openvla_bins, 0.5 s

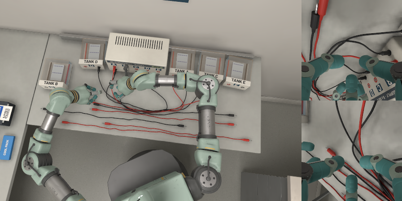R -183 -58 1197, -61 13 78, 72 49 49, 26, tips 0 -21 147, 18 11 147, -18 10 147. L -282 -39 1191, 44 -13 89, -59 -79 17, 25, tips 0 20 147, 18 -10 147, -18 -11 147. Base. Camera 1242, 0 -25 -97

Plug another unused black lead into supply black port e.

77 173 150 158 107 98 45 128 128 128 128 128 128 128 128 128 88 146 155 87 162 108 46 128 128 128 128 128 128 128 128 128 128 128 128
